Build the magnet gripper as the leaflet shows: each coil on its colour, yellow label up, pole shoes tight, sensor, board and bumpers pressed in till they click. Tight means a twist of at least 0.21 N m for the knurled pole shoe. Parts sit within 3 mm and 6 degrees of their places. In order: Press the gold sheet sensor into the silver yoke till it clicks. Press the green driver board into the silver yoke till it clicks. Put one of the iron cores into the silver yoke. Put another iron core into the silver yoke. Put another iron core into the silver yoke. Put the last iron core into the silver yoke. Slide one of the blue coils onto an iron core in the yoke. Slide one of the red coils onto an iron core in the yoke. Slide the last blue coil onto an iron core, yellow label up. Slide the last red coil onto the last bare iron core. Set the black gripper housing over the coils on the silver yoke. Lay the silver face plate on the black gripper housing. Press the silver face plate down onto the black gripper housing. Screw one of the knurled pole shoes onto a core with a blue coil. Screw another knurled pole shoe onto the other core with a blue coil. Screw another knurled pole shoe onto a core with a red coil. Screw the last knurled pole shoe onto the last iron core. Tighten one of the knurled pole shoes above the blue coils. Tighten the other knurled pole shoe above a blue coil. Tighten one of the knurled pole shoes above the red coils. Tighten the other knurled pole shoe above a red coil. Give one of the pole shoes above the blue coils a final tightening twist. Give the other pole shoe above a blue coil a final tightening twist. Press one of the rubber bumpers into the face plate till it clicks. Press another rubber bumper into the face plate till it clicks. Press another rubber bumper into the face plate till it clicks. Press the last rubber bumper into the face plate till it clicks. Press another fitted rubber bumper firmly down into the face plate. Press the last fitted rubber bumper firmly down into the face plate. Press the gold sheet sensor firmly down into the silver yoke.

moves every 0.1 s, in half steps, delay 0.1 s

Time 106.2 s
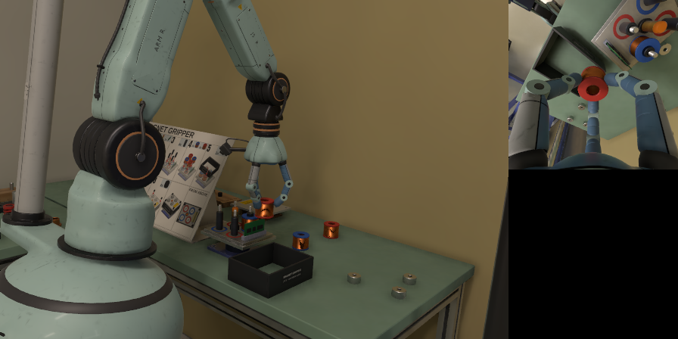C512 R509576524501600499553500585038t500473646i523513646m475515646e469449481

R433502561
R455514543
R475526525
R490520510
hold
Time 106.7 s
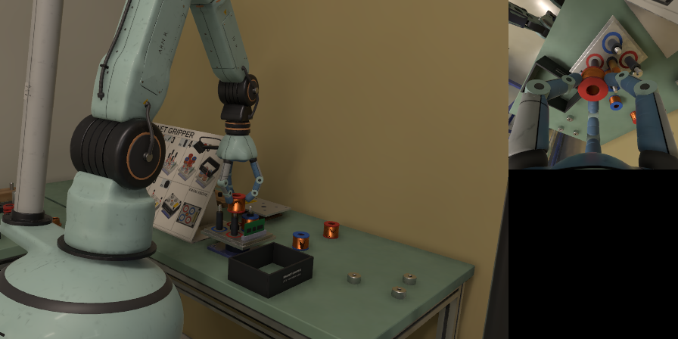C512 R496580536501600499553501585038t500473646i523513646m475515646e469451486

R500498500502500501500
hold
R500500500
R500504500501500498500
R500506500499500497500
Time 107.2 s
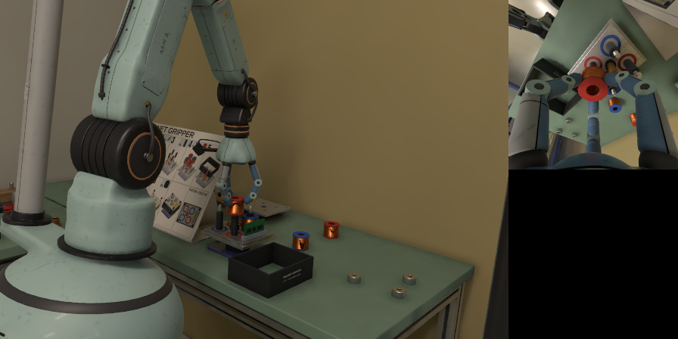C512 R496580536501600500553500585038t500473646i523513646m475515646e469451486

R500508500
R500510500
R500510500
R500508500
R500510500
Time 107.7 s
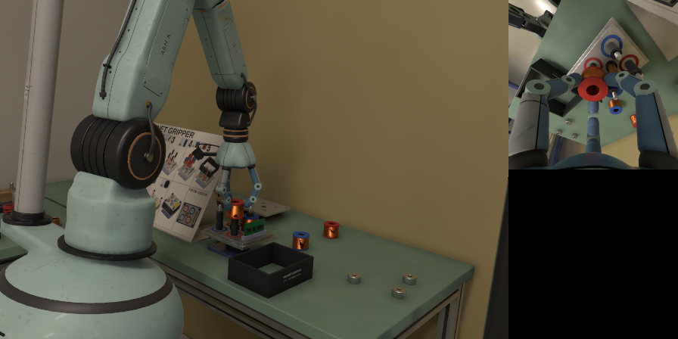C512 R496583536502600499553500585038t500473646i523513646m475515646e470452488

R500510500
hold
hold
hold
R500512500499500497500
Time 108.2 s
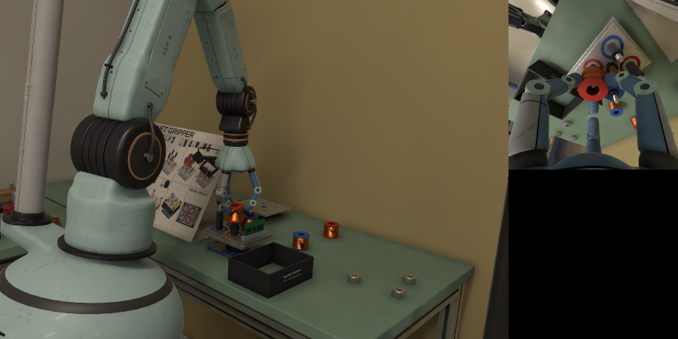C512 R496585536502600499553500585038t500473646i523513646m475515646e471453489

R500524500
R500530500
R500530500
R500524500
R498516499
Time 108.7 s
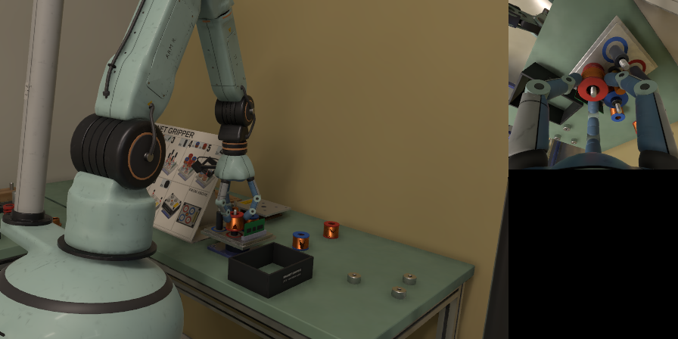C512 R496591536503600499553499585038t500473646i523513646m475515646e473455494

hold
R500502500i488493495
hold
hold
Rt500508497i491494496m510494496
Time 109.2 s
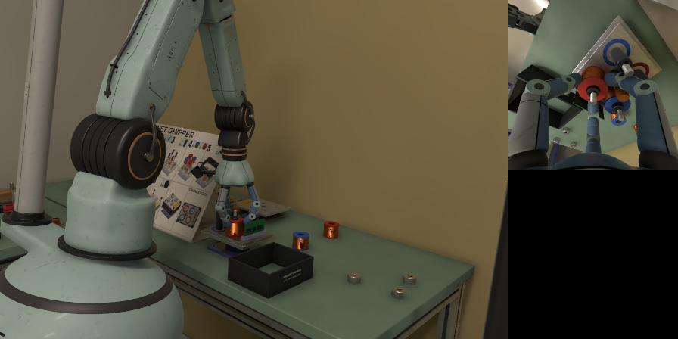C512 R496593536503600499553499585038t500473646i523513646m475515646e474456496

Rt500503499i497498499m504498499
R500498500t500499500i501501500m499501500
Rt500497500i502502500m497502500
Rt500495500i504503500m496502500
Rt500490500i508505500m492504500
Rt500493500i507504500m495502500
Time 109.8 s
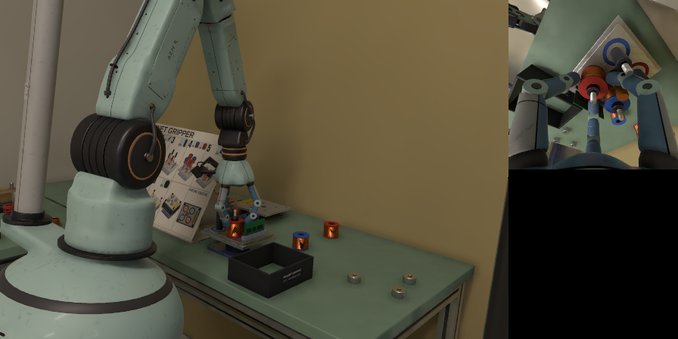C512 R496593536503600499553499585049t500467647i527516646m471517647e474456496

hold
hold
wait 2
R500498500
R500494500
R500474500
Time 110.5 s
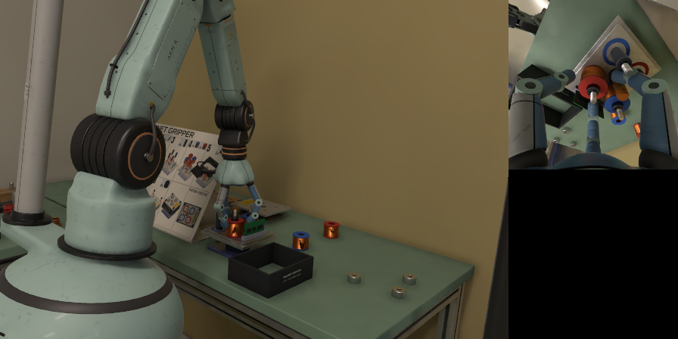C512 R496592536503600499553499585058t500463647i532519646m468518647e474456495

R502450501
R518438508
R541442516
R569462528
R589482537499500502500
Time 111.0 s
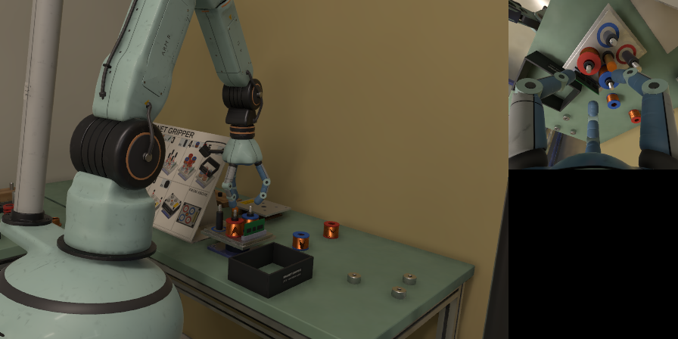C512 R505579539503600499553499585058t500463647i532519646m468518647e472453489

R596496541
R596504541
R593518539502500501500
R588534536
R570556530
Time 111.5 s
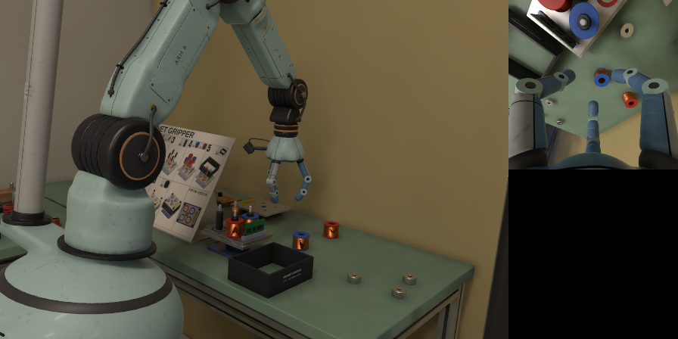C512 R530582550500600499553501585058t500463647i532519646m468518647e487464500

R552572522
R532572513
R513560505
R502534501
R500512500
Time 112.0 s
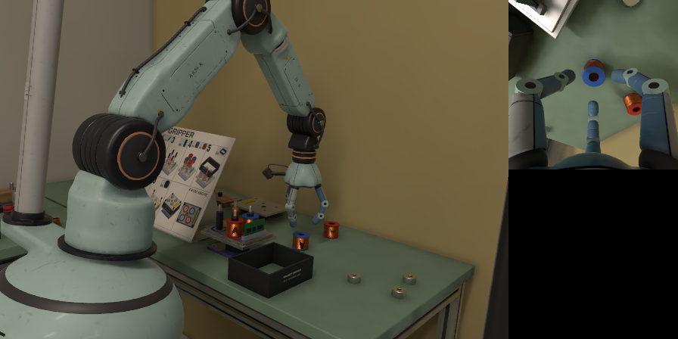C512 R538598554500600499553500585058t500463647i532519646m468518647e496474508

R498502499502500501500
hold
hold
R503510502
R508522502
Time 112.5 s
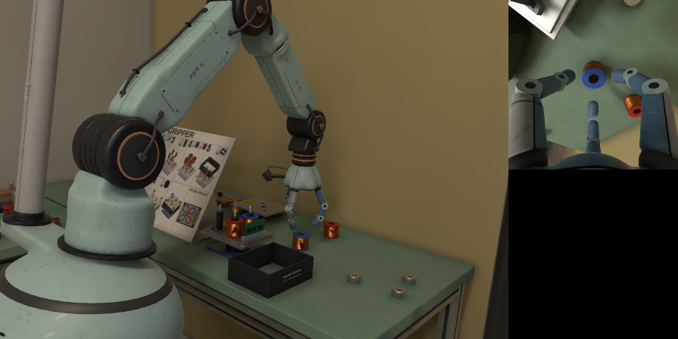C512 R538599554500600500553500585058t500463647i532519646m468518647e496475508

R506532501
R502536501
R499532502
R499520502
R500510500
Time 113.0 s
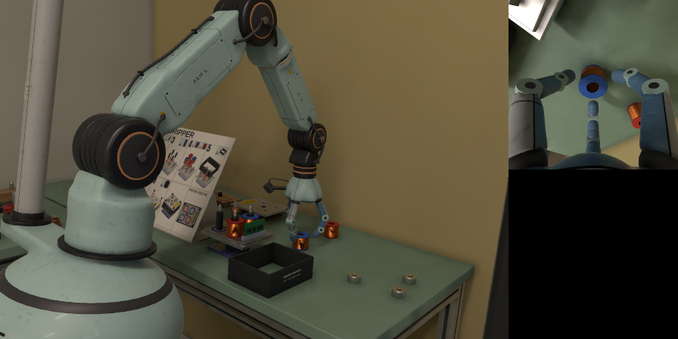C512 R539607554500600500553500585058t500463647i532519646m468518647e499480511

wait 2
R500500500
Rt500505500i496498500m504498500
hold
Rt500505500i496498500m504498500
Rt500505500i496498500m504498500
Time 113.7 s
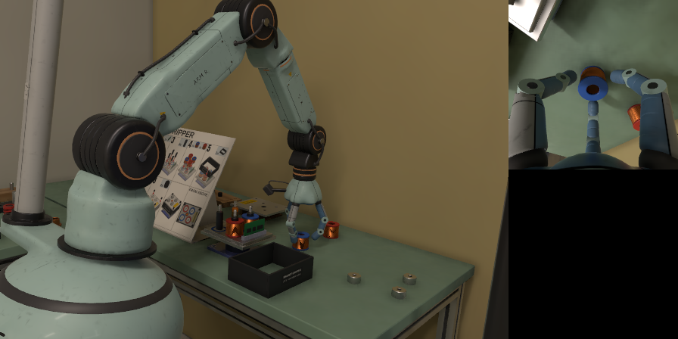C512 R539607554500600500553500585051t500467647i529517646m471517647e499480511

Rt500505500i496498500m504498500
Rt500505500i496498500m504498500
Rt500505500i496498500m504498500
Rt500499500i496498500m500500499
Rt500499500i496497500m499500500
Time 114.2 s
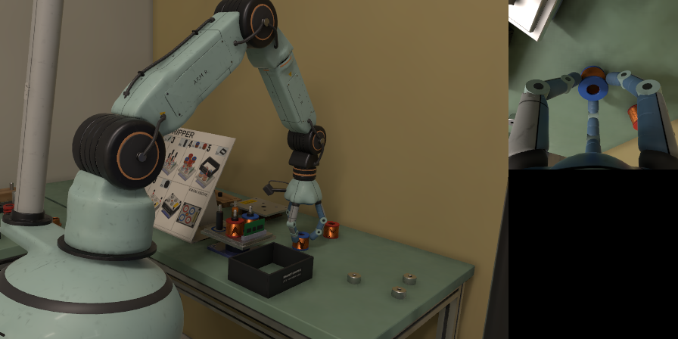C512 R539607554500600500553500585041t500473647i525515646m474515647e499480511

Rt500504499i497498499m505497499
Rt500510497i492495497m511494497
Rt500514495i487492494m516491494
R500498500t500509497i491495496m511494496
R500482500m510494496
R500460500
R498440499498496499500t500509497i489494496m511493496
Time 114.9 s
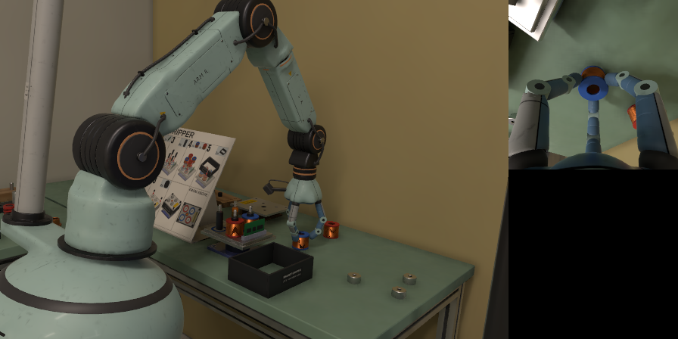C512 R539605554500600500553500585039t500473647i523514646m475515647e498477510

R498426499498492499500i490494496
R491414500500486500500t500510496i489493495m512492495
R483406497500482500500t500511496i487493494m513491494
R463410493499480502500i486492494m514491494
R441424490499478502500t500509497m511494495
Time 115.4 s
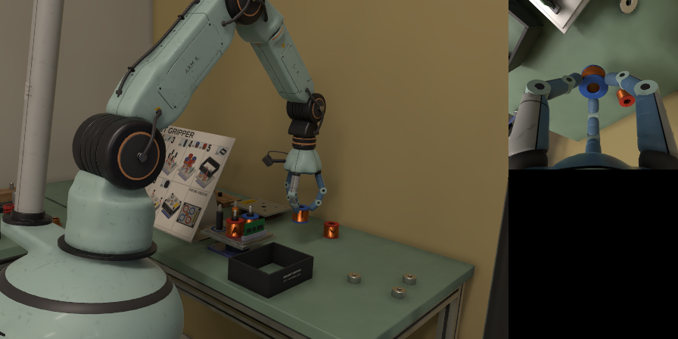C512 R537585554501600500545500589030t500477645i520511645m479512645e491468503

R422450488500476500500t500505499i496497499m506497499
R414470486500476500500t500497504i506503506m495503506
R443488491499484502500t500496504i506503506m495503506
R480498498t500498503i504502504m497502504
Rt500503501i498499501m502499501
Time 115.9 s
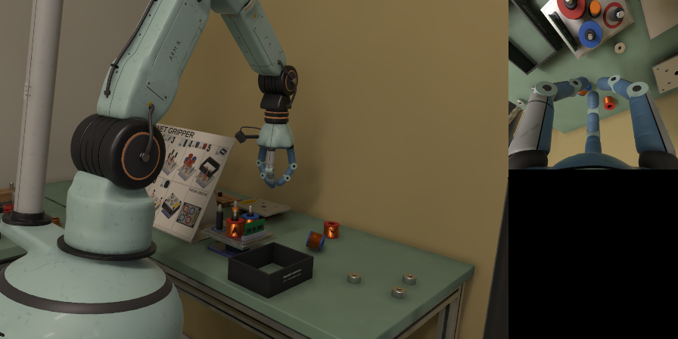C512 R519572550501600500526500597019t500482646i515509646m485509646e478457494

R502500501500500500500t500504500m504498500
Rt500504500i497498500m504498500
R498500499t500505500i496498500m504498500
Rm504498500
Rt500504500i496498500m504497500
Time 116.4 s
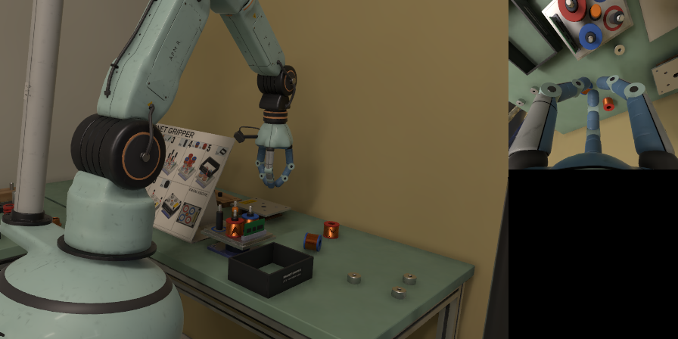C512 R519573550500600500526500597009t500488646i511507646m489506647e478457494

Rt500505500i496498500m504497500
Rt500503500i498499500m502499500
Rt500485500i512507500m487507500
Rt500480499i520512500m479512499
Rt500477500i519511500m480511500
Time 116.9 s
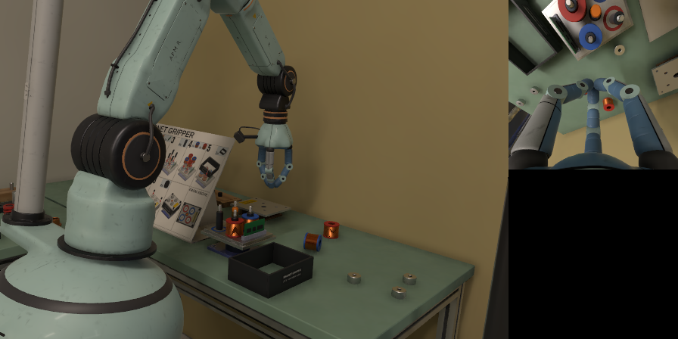C512 R519573551500600500526500597005t500490647i510506646m491505647e478457494

hold
hold
hold
hold
hold
hold
